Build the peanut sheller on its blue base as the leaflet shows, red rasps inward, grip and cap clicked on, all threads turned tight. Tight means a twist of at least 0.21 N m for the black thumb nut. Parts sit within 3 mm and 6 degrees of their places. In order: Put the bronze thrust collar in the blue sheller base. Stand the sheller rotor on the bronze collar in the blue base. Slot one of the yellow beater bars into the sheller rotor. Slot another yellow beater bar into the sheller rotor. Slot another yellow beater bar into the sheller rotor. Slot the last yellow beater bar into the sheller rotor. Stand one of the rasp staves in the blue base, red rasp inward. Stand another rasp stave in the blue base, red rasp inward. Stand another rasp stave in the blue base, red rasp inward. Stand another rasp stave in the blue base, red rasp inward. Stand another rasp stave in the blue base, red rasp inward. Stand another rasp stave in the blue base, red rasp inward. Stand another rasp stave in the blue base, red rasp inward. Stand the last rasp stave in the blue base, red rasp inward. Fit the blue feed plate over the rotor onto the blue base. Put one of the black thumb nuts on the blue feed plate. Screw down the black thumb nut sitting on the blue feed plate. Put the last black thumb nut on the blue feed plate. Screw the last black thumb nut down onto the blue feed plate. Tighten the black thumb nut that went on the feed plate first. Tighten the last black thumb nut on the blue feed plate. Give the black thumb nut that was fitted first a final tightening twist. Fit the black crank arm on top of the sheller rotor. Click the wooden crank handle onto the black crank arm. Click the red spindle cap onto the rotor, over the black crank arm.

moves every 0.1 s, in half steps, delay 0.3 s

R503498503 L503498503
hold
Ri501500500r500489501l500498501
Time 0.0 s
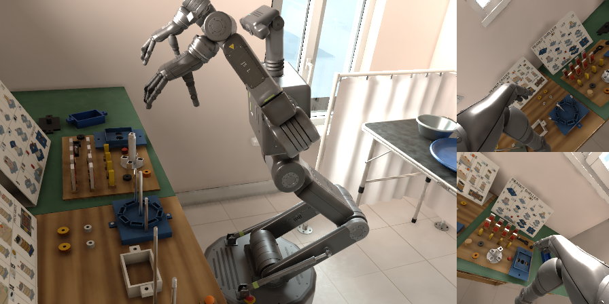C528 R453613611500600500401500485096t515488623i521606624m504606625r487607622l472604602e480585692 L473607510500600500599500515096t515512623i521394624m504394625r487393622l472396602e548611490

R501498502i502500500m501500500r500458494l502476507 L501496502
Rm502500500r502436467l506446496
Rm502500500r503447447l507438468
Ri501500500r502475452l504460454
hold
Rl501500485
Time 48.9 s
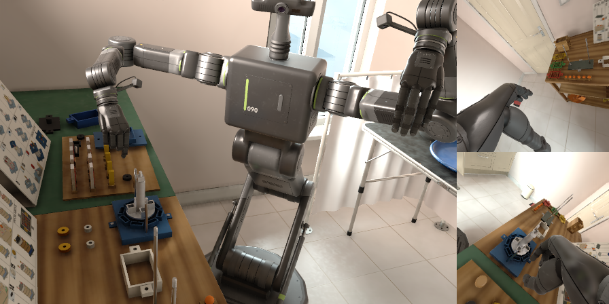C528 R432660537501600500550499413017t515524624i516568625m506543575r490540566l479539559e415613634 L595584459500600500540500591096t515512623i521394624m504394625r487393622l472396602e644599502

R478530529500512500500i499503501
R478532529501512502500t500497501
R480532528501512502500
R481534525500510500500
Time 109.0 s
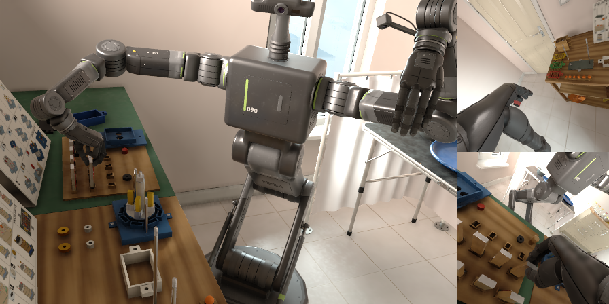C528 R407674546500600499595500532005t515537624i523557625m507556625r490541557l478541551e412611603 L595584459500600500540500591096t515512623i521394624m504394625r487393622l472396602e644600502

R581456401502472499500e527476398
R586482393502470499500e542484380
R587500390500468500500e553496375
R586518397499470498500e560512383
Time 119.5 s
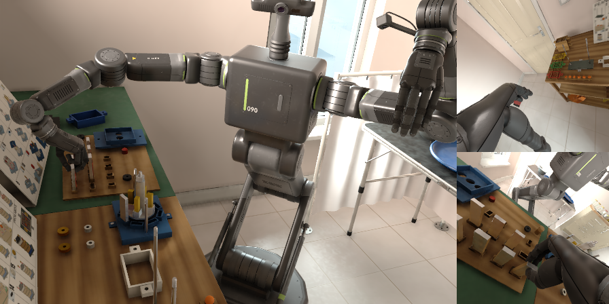C528 R394680542500600500595500532006t515537624i524557625m506558624r490540564l479539558e415614590 L595584459500600500540500591096t515512623i521394624m504394625r487393622l472396602e644599502

Rr500500497
Rr500500497l500500498
R503496501
R503490501r500501497l500500498
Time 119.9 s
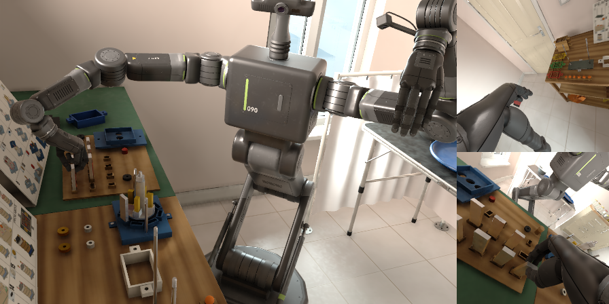C528 R394680542500600500595500532005t515537624i524557625m506558624r490540561l479539555e415614590 L595584459500600500540500591096t515512623i521394624m504394625r487393622l472396602e644599502

R501484502
R501480502
R506470498r499501499l500501499
R513454494499502498500
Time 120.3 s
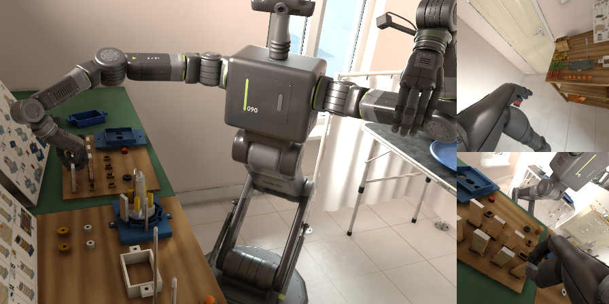C528 R394679542500600500595500532005t515537624i524557625m506558624r491540558l479539553e415613590 L595584459500600500540500591096t515512623i521394624m504394625r487393622l472396602e644599502

R535442480499508498500e499472509
R564440459500516500500r500502499l500501499e500466506
R591450444502520499500e502474506
R603462436499522498500e503480495
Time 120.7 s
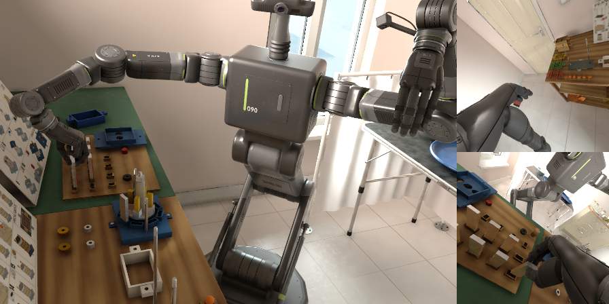C528 R396672541500600500595500531005t515537624i524557625m506558624r490541557l479540552e414611591 L595584459500600500540500591096t515512623i521394624m504394625r487393622l472396602e644599502

R608478432501524497500e506488485
R607482430499526498500e506486481
R605502435499526498500e507496477
R596516440499522498500e508506474
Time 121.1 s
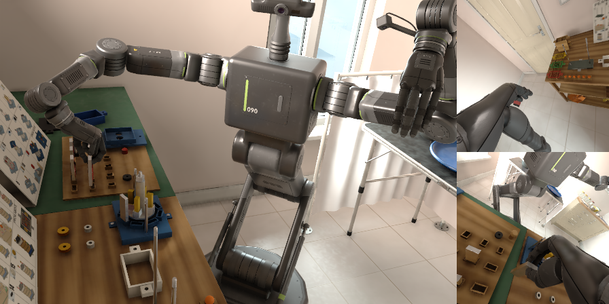C528 R414664529501600500599499517005t515537624i524557625m506558624r490543556l478541551e415606592 L596585459500600500540500592096t515512623i521394624m504394625r487393622l472396602e644600502

R574528452499518498500e507510472
R545538472e506512479
R520536489497506499500
R506520498497502499500
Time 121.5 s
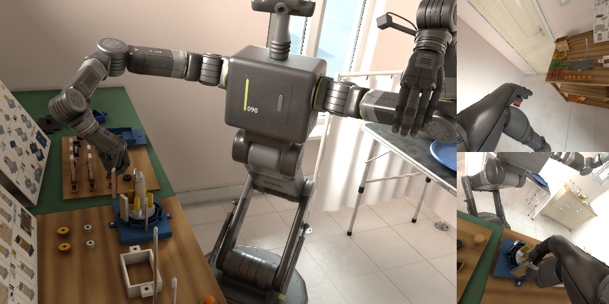C528 R434665516501600501600499501005t515537624i524557625m506558624r490543556l478541551e416605587 L596584459500600500540500591096t515512623i521394624m504394625r487393622l472396602e644599502

R501510502
hold
R501508502
hold
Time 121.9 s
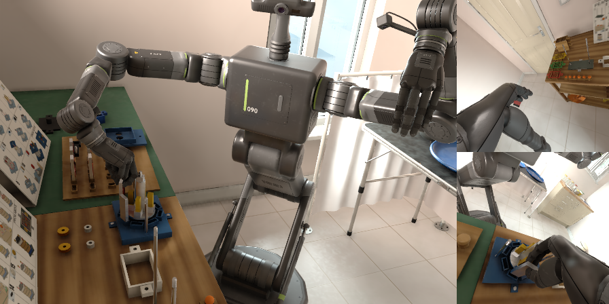C528 R438670513502600500600498497005t515537624i524557625m506558624r490543556l478541551e417607584 L595584459500600500540500591096t515512623i521394624m504394625r487393622l472396602e644599502

hold
hold
hold
hold
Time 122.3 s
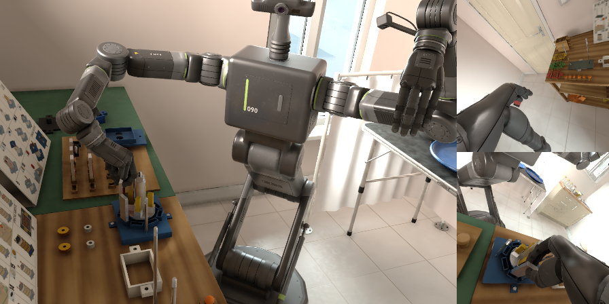C528 R438670513503600500600497497005t515537624i524557625m506557624r490543556l478541551e417607584 L595584459500600500540500591096t515512623i521394624m504394625r487393622l472396602e644600502

hold
hold
hold
R505504503501502504500
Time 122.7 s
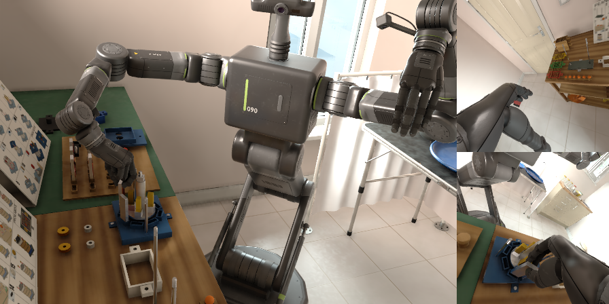C528 R438671513503600500600497497005t515537624i524557625m506557624r490543556l478541551e417607584 L595584459500600500540500591096t515512623i521394624m504394625r487393622l472396602e644600502

R505508503499504504500
R504510501
R504508501t501515494i499492497l500501500
R504506501
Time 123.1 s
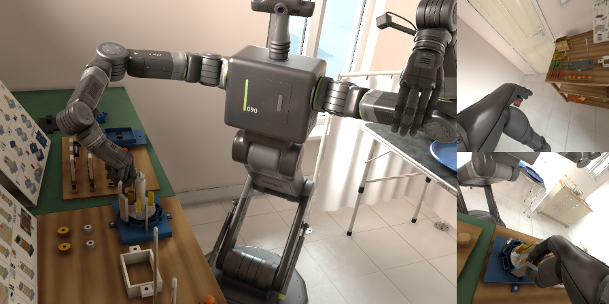C528 R438672513502600500600498495005t515537624i524556625m506557624r490543556l478541551e417607584 L595584459500600500540500591096t515512623i521394624m504394625r487393622l472396602e644600502

R504504501
R504504501
R506504500
R504510501
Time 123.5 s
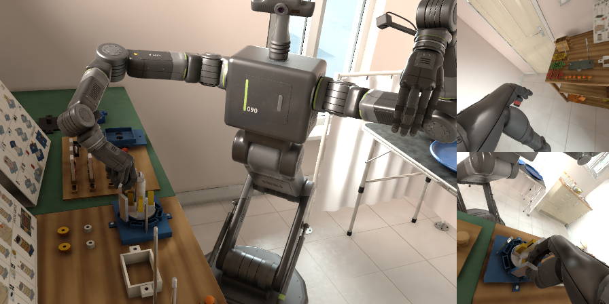C528 R438674512502600500600498494005t515537624i524556625m506557624r490543556l478542551e417608584 L595584459500600500540500591096t515512623i521394624m504394625r487393622l472396602e644600502

R503516503
hold
R504508505501498504500
R506500504
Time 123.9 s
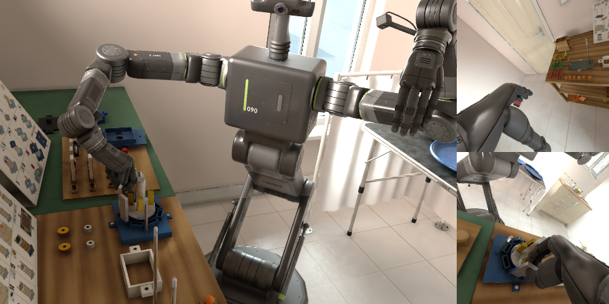C528 R438675512502600499600498494005t515536624i524556625m506556624r490543556l478542551e417609584 L595584459500600500540500591096t515512623i521394624m504394625r487393622l472396602e644599502

hold
hold
R506504504
R506508504t500512496i499495498m500496498
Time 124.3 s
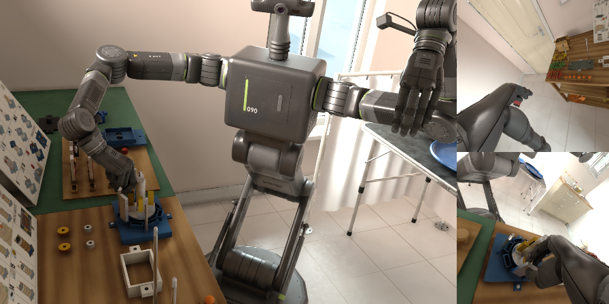C528 R438676512501600500600499494005t515536624i524556625m506556624r490543556l478542551e417609584 L595584459500600500540500591096t515512623i521394624m504394625r487393622l472396602e644600502

Rt500504499i500498499m500499499
Rt500499500i500501500m500501500
R504504505t500499500i500502500m500502500
Rt500499499i500503500m500503500
Rt500499499i500503500m500504500
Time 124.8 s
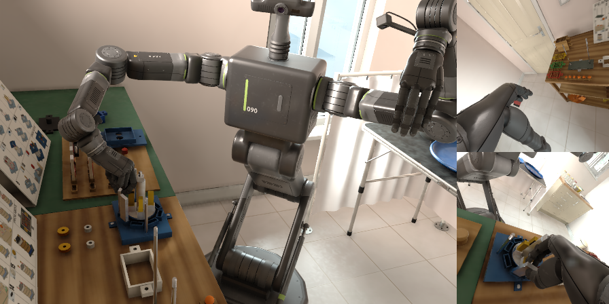C528 R438677512501600500600499494006t515535624i524556625m506556624r490543556l478542551e417610584 L595584459500600500540500591096t515512623i521394624m504394625r487393622l472396602e644600502

Rt500499499i500503500m500506500
Rm501507501
Rm501508502
Rm501509502
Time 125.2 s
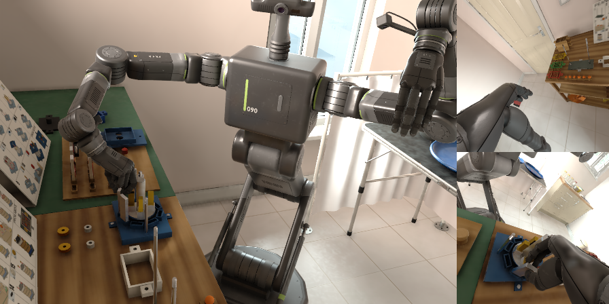C528 R438677512501600500600499494010t514532624i524559625m505555623r490543556l478542551e417610584 L595584459500600500540500591096t515512623i521394624m504394625r487393622l472396602e644600502

R508498504m501509503
R506476506m501510503
R503452509501496502500m501510503e501472508
R489436531501492502500t500501500m501510502
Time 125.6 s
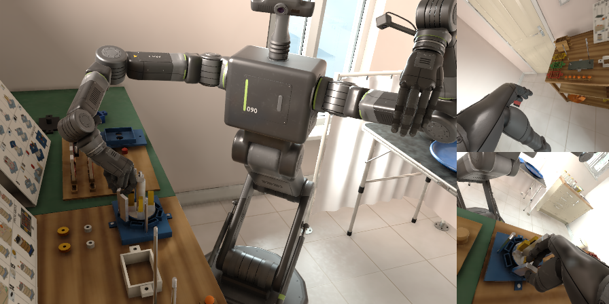C528 R437677512501600500600499494012t515532623i524561625m506556623r490543556l478542551e417610584 L595584459500600500540500591096t515512623i521394624m504394625r487393622l472396602e644600502

R470440555498486501500t500497501i500504501m501511502r500499502l500499501
R445454580498480501500i500505500m500506501r500498504l501498503
R428468594500478500500m500499500r500499503l501498506
R421480603503476501500m500495499r500499506l500499504e487500568
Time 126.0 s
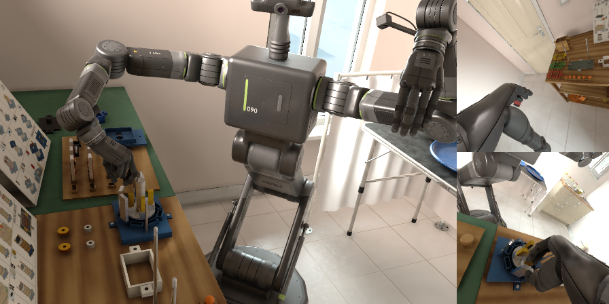C528 R436668516501600500600499497017t515532623i524561625m506566625r490543556l478542551e416606586 L596584459500600500540500591096t515512623i521394624m504394625r487393622l472396602e644599502

R421490605503476501500r500499505l500500502e493502566
R422498607501476502500i499500500r500500504l500500502e493504566
R423508604500476500500r500500502e495512561
R427518596500478500500r500500502e496514552
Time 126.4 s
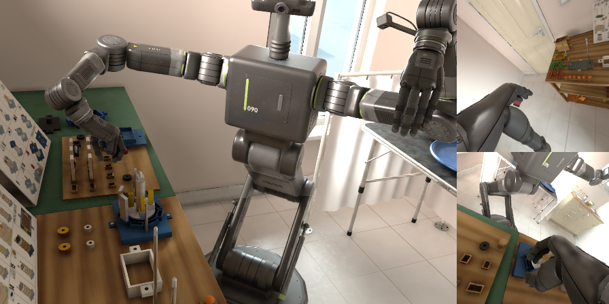C528 R422662535500600500599500512022t514529624i524565625m507567626r490541561l478540556e413605600 L595584459500600500540500591096t515512623i521394624m504394625r487393622l472396602e644599502

R437532587503480501500l500500502e499516540
R457540559503486501500
R477540531503492501500r500500501
R491528511l501499501
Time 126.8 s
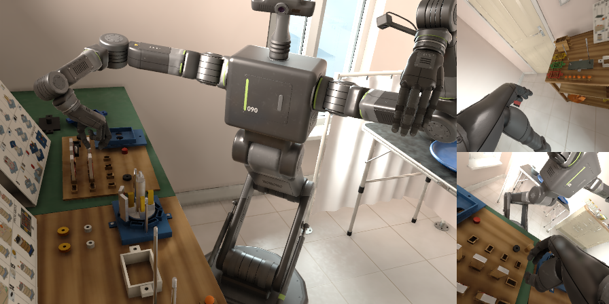C528 R407665555500600499596500527022t514529624i523565625m507565625r490541565l478540558e412607613 L595584459500600500540500591096t515512623i521394624m504394625r487393622l472396602e644599502

R499516504
R501506502
hold
R500500500
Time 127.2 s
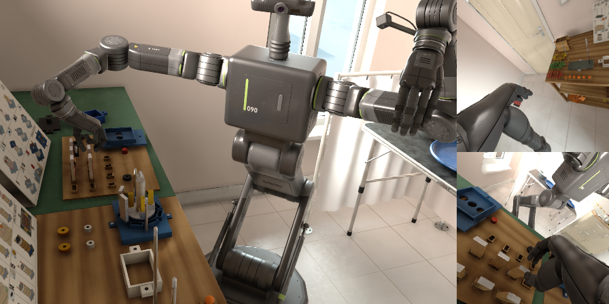C528 R402672561500600500595500532022t514529624i523565625m507565625r490540566l478539560e412610616 L595584459500600500540500591096t515512623i521394624m504394625r487393622l472396602e644599502

hold
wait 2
R502516499
R502532499497498499500
R500536500
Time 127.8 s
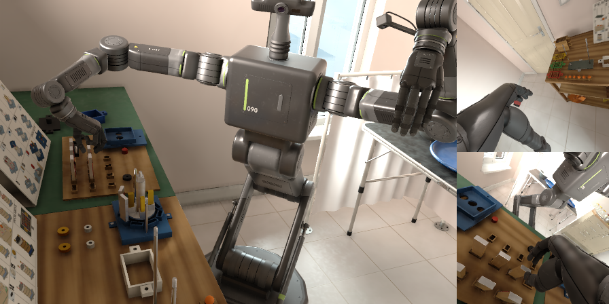C528 R402673561500600500595500532022t514529624i523565625m507565625r490540566l479539560e412610616 L595584459500600500540500591096t515512623i521394624m504394625r487393622l472396602e644599502

R500524500500500500500
R500512500
hold
hold
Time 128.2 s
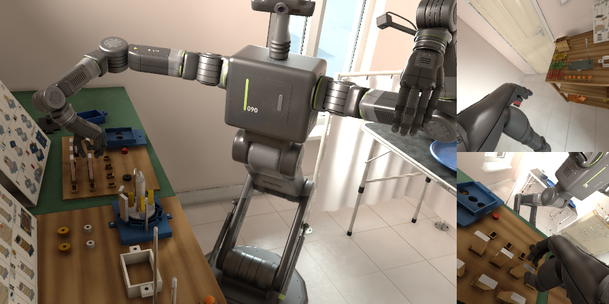C528 R403678561500600499594500533022t514529624i523565625m507565625r490540566l479539560e412611615 L595584459500600500540500591096t515512623i521394624m504394625r487393622l472396602e644599502

Rt501502500i500498500m500497500
Rt501505500i500496500m500495500
hold
Rt500504500i500496500m500495500
Rt500504500i500496500m500495500
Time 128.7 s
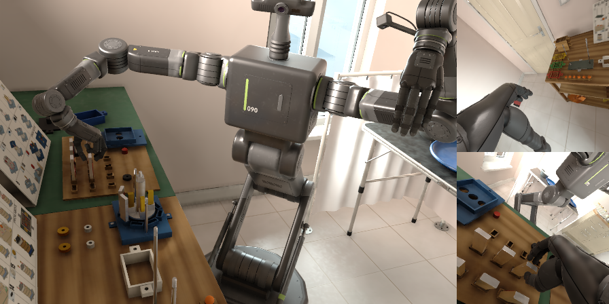C528 R402680561500600500595500533021t515529624i523565625m507565625r490540566l479539560e412612614 L595584459500600500540500591096t515512623i521394624m504394625r487393622l472396602e644599502

Rt500504500i500496500m500495500
Rt500504500i500496500m500495500
Rt500499500i500496500m499500500
Ri500495500
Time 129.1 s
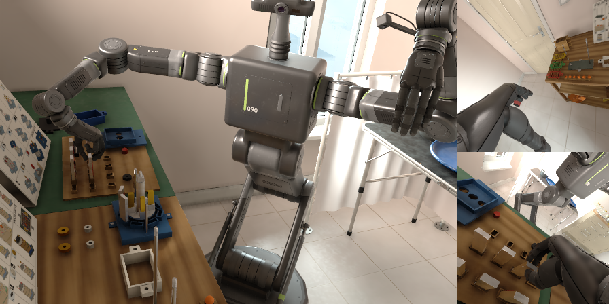C528 R402680561500600500594500533010t515534624i523560625m507559625r490540566l479539560e412612614 L595584459500600500540500591096t515512623i521394624m504394625r487393622l472396602e644599502

Rt500506498i500499499m499496498
Rt501515496i499497498m500493497r500500497l500500498
Rt502521493i499495497m500491496l501500497
Ri498493497m500491496
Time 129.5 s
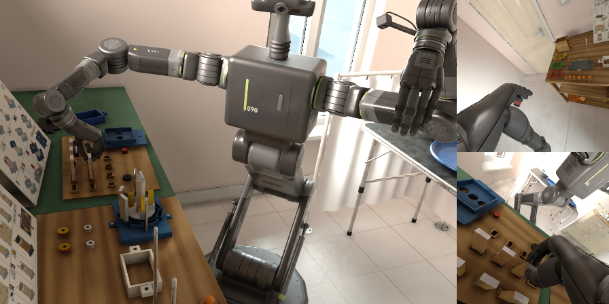C528 R402680561500600500594500533009t515533625i524556626m506557626r490540566l479539560e412612614 L595584459500600500540500591096t515512623i521394624m504394625r487393622l472396602e644599502

Rt501517494r500500497l501501497
Rr500500497
Rl500500498
Rr500500497l500500498
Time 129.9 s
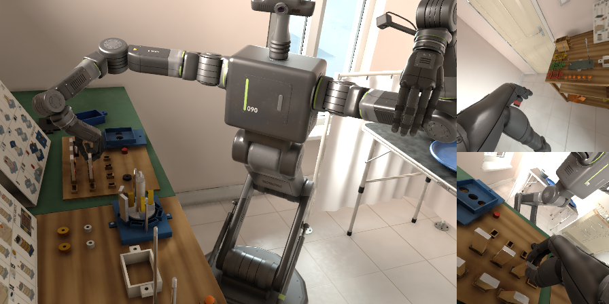C528 R402680561500600500595500533005t516537624i523557625m507556625r490540563l479539557e412612614 L595584459500600500540500591096t515512623i521394624m504394625r487393622l472396602e644599502

hold
R502496499r500500497l500501498
R502492499
R502486499
R501480502r499501499l500501498
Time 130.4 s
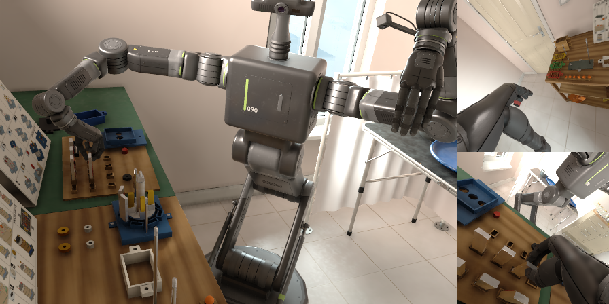C528 R402680561500600500594500533005t516537624i523557625m507556625r491540559l479540554e412612614 L595584459500600500540500591096t515512623i521394624m504394625r487393622l472396602e644599502

R506468498500504500500
R511454490500510500500
R532442470500526500500r500501499l500501499
R560442446500546500500e501482510 Le500502500
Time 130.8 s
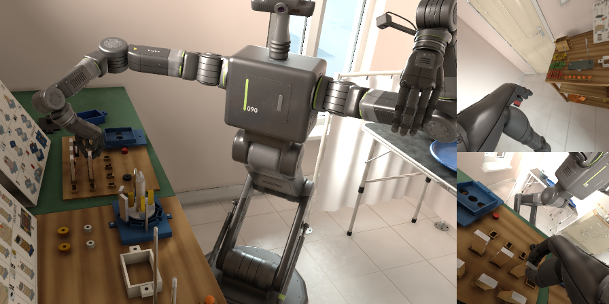C528 R403677560500600500595500533005t516536624i523557625m507556625r490541557l479541552e412611615 L595584459500600500540500591096t515512623i521394624m504394625r487393622l472396602e644599502

R582450424499566498500e503484509
R593462414499576498500r500502499e501490510
R596476410499578498500e501498508
R600486409499580498500e501494504
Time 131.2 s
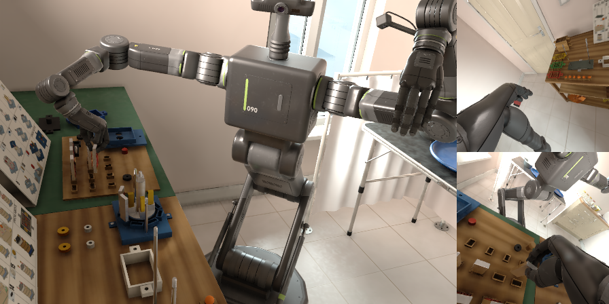C528 R411667552500600500600500510005t516537624i523557625m507556625r490542556l478542551e412609617 L595584459500600500540500591096t515512623i521394624m504394625r487393622l472396602e644599502

R595500413497578497500e501492497
R590516417497574497500
R569528436497558499500m499490495
R545538459497536499500
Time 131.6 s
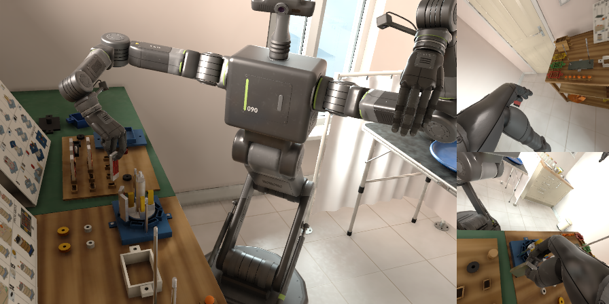C528 R430663534500600501590500457005t516537624i523557625m507556625r490543556l478542550e412607617 L595584459500600500540500591096t515512623i521394624m504394625r487393622l472396602e644600502

R520536483497518499500
R507524496
R500510500498502501500
R501508502
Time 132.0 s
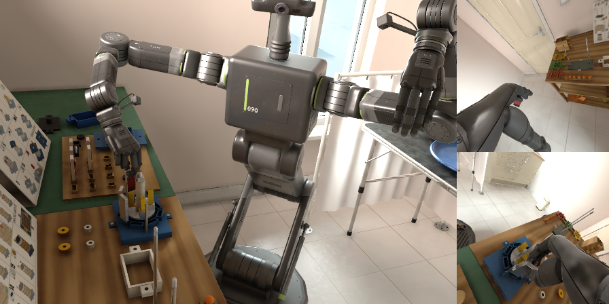C528 R442669523501600500570499429005t516536624i523557625m507556625r490543556l478542550e412606613 L596584459500600500540500591096t515512623i521394624m504394625r487393622l472396602e644600502

R500508500
hold
hold
R502504499
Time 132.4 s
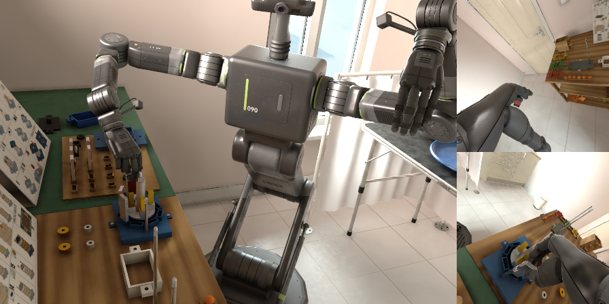C528 R442671522502600498568497427005t516536624i523557625m507555625r490543556l478542550e412607613 L595584459500600500540500591096t515512623i521394624m504394625r487393622l472396602e644600502

hold
hold
R501506497503494503500i500494498
R503508497504488505500
R503510497504486507500
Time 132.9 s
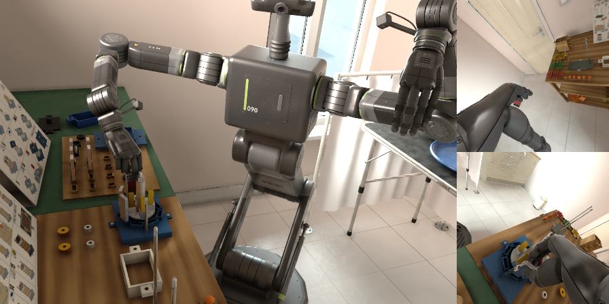C528 R442671522502600498568497427005t516536625i523557625m507555625r490543556l478542550e412607614 L595584459500600500540500591096t515512623i521394624m504394625r487393622l472396602e644600502

R503506495504486507500
R503504495
R503506495
R503506497
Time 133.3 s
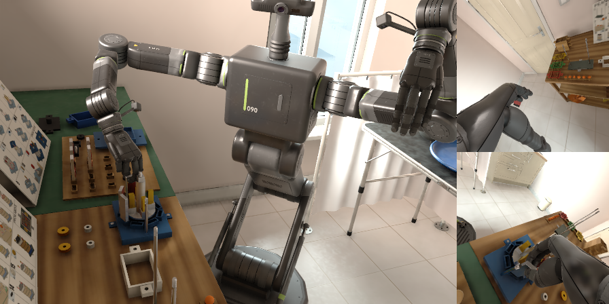C528 R442673522499600499573500432005t517536625i524557625m507555625r490543556l478542550e412607612 L595584459500600500540500591096t515512623i521394624m504394625r487393622l472396602e644600502

R503506495
R503506495
R503508495
R503514495
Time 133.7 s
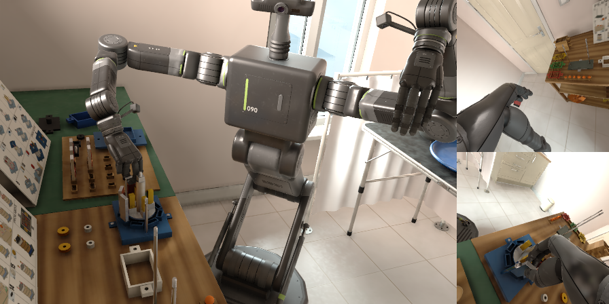C528 R442673522499600500575501434005t517536625i524557625m507554625r490543556l478542550e412607610 L595584459500600500540500591096t515512623i521394624m504394625r487393622l472396602e644600502

R503520497e498496488
Re500494487
Ri498493497m498493496
R505510496
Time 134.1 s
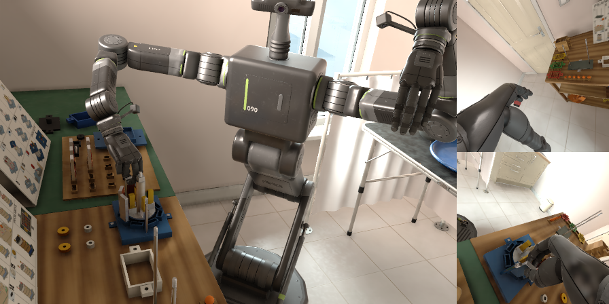C528 R442674522499600498575499434005t517536625i524557625m507554625r490543556l478542550e412608610 L595584460500600500540500591096t515512623i521394624m504394625r487393622l472396602e644600502

hold
hold
hold
R505504496
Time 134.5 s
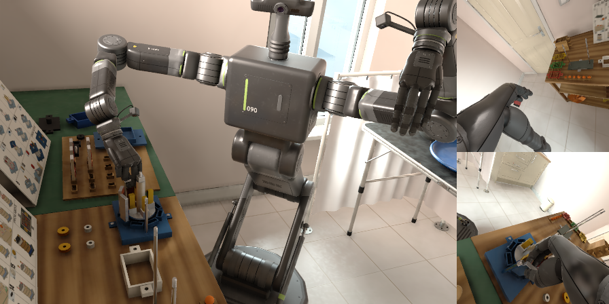C528 R442676522499600499575500434005t516535625i523556624m506554625r490543556l478542550e412608610 L595584459500600500540500591096t515512623i521394624m504394625r487393622l472396602e644600502

R505508496t501514495i499495498m500495497
R505508496t500505499i500498500m500498499
Rt500499500i500501500m500501500
Rt500499500i500502500m500502500
Rt500499500i500503500m500503500
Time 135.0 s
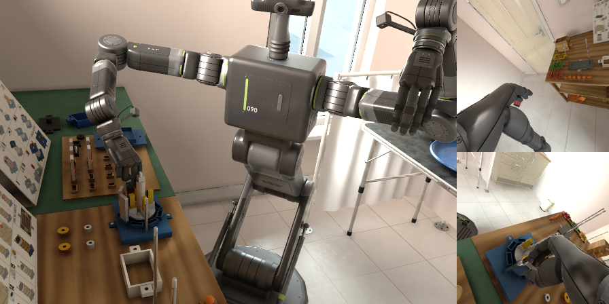C528 R442677522499600499575500434005t516535625i523556624m506554625r490543556l478542550e412608609 L595584459500600500540500591096t515512623i521394624m504394625r487393622l472396602e644600502

Rt500499499i500503500m500505500
Rt500498499i500504500m500508501
Ri500501500m500509501
Rm500511502
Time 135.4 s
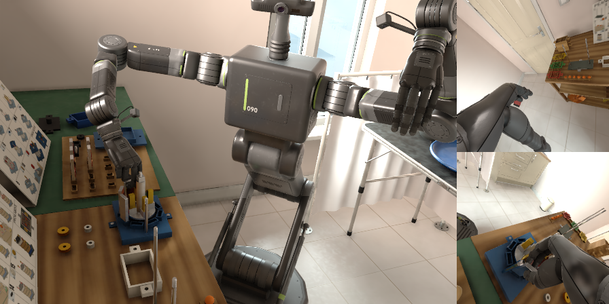C528 R442677522499600499575500434009t516531625i523558624m506553624r490543556l478542550e412608609 L595584459500600500540500591096t515512623i521394624m504394625r487393622l472396602e644600502

Rm500511502
Rm500512503
R509500495m500512503
Rm500513503
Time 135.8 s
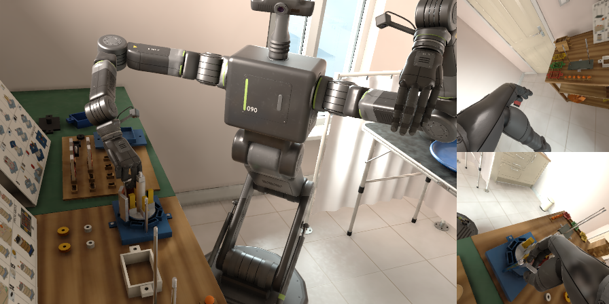C528 R441677522499600500575500433013t516529624i523560625m506554623r490543556l478542550e412608609 L595584459500600500540500591096t515512623i521394624m504394625r487393622l472396602e644600502

Rm500513503
R511496494m500513503
R509474495m500513503
R503448497501492504500
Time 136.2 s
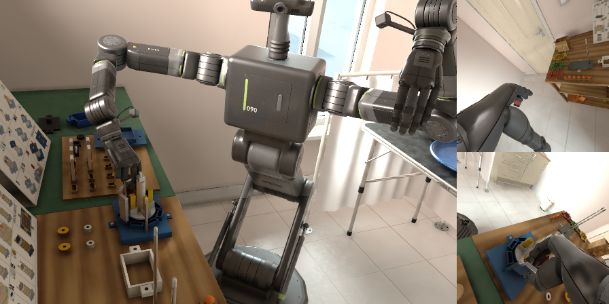C528 R441678522499600499574500433014t516529624i523560625m505556624r490543556l478542550e412608610 L595584459500600500540500591096t515512623i521394624m504394625r487393622l472396602e644600502

R481432513501480502500m501513502
R453438535501464502500t500498500i500503500m501516501r500499502l500499501
R418454557501450502500i500504500m501505499r500496504l501498505e501500521
R395468569502442499500t499499500i500505501m500496499r500499505l500498504e501496508
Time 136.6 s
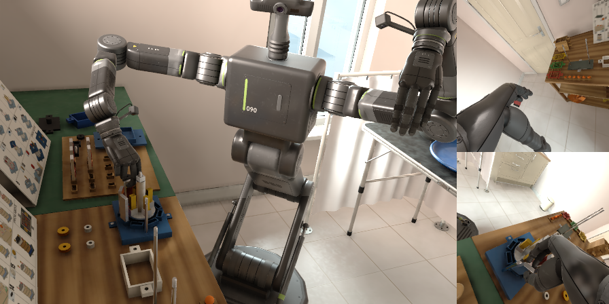C528 R441674522499600500575501434016t516529624i523560625m505561626r490543556l478542550e412607610 L595584459500600500540500591096t515512623i521394624m504394625r487393622l472396602e644600502

R384480575502436499500m500492499r500499503l501498506
R384490575502434499500r500501505
R388500574502434499500l501499504
R388506574502434499500e499502465
